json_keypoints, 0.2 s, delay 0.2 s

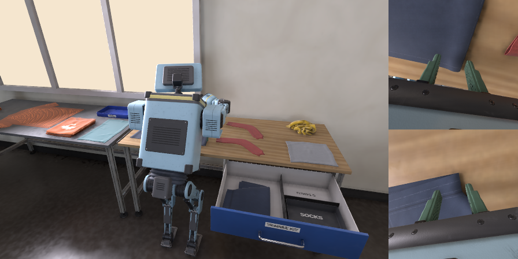R 670 -27 224, 32 0 -95, 1 -100 0, 47. L 272 -133 215, -30 0 -96, 1 -100 -1, 47. Base. Camera -1187 -467 1031, 87 24 -44, 25 -97 -3
{"right": {"points": [632.4, -26.5, 338.1, 669.9, 6.6, 224.0, 670.6, -60.0, 224.3]}, "left": {"points": [307.7, -133.6, 330.0, 272.5, -166.5, 215.1, 272.0, -99.6, 215.6]}, "base": [0.0, 0.0, 0.000]}

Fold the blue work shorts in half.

{"right": {"points": [636.7, -20.6, 311.8, 674.6, 12.8, 197.9, 675.3, -53.8, 198.1]}, "left": {"points": [305.3, -137.2, 307.9, 270.3, -170.5, 193.1, 269.8, -103.6, 193.3]}}
